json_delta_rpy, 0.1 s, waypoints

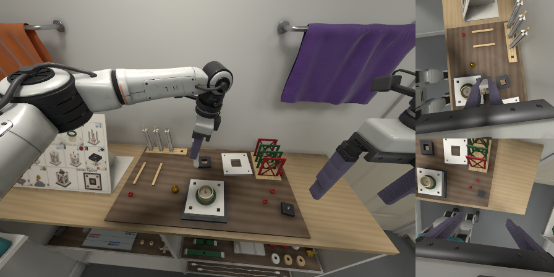R 333 -275 1097, 0 0 -100, 0 -100 0, 128. L 504 81 1014, -1 26 -96, 100 3 0, 18. Base. Head 4 40. Camera 155 6 1376, 76 6 -64, 8 -100 0

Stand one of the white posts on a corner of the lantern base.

{"right": {"position": {"x": 0.4, "y": 0.1, "z": 0.0}}, "left": {"position": {"x": -36.2, "y": -22.8, "z": 6.3}, "rotation": {"roll": -0.2, "pitch": 0.3, "yaw": 23.1}, "grip": 0.00}, "head": {"pan": 0.1, "tilt": 0.0}}
